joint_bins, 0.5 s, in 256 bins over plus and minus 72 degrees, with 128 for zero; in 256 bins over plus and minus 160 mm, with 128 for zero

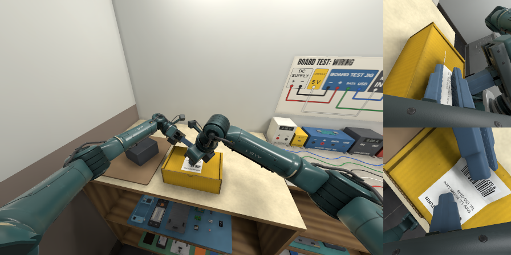R joints 71 9 -69 92 -115 84 15, 470 94 100, 20 37 -91, 88 -48 0, 0. L joints 67 29 -62 53 -45 91 -44, 535 102 116, -32 -88 -34, -73 0 68, 14. Torso joints 338. Base. Camera 117 19 470, 84 18 -51, 21 -98 0

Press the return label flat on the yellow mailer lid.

128 128 128 128 128 128 128 0 135 130 129 112 129 145 123 139 128 128 128 128
